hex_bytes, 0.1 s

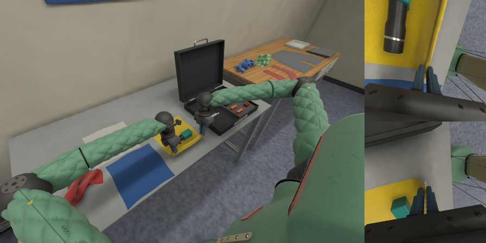R 148 714 657, 2 97 -24, 62 -21 -76, 7. L -14 714 524, 23 97 -7, 62 -21 -75, 7. Base. Camera 772, 3 69 72, 100 -4 0

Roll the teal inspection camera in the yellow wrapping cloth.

7F87CF7BD76380182EEF38077CF7C276A8107F0ED9800800800
